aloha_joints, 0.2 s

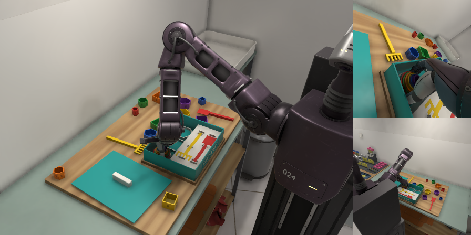R joints -7 121 -45 137 -110 69 -2, 167 -448 48, 0 0 -100, -65 -76 0, 58, tips 12 2 105, 20 72 105, 5 73 106, -8 35 47, -18 35 43. Torso joints 603. Base. Camera 745 107 773, -62 -53 -58, -67 74 5
[-0.129, 2.112, -0.789, 2.387, -1.921, 1.207, -0.041, 0.72, 0.012, 0.002, 0.105, 0.020, 0.072, 0.105, 0.005, 0.073, 0.106, -0.008, 0.035, 0.047, -0.018, 0.035, 0.043, 0.603, 0.000, 0.000, 0.000]

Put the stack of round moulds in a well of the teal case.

[-0.126, 2.117, -0.789, 2.390, -1.917, 1.205, -0.044, 0.75, 0.012, 0.001, 0.105, 0.020, 0.075, 0.105, 0.005, 0.076, 0.105, -0.008, 0.034, 0.049, -0.018, 0.035, 0.043, 0.603, 0.000, 0.000, 0.000]
